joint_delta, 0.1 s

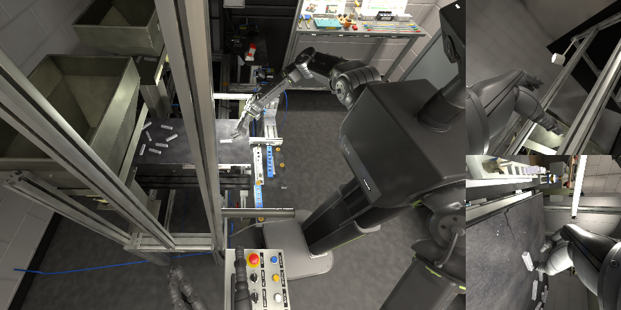R joints -13 73 -32 82 -10 31 -1, 397 -434 940, 70 -7 -71, 10 100 0, 11, tips 13 23 104, 13 57 106, 5 37 62, -8 34 55, -18 33 50. L joints 30 35 0 109 103 -34 32, 548 192 1457, 15 -98 13, -88 -19 -43, 81, tips 13 10 103, 18 -89 104, 3 -89 105, -11 -90 102, -24 -88 86. Torso joints 937. Base. Camera 533 235 1793, -11 -55 -83, -99 17 2

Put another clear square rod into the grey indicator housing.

R505495496495494500501499t500500500i500500500m500500500r500501499l500500500 B500500500
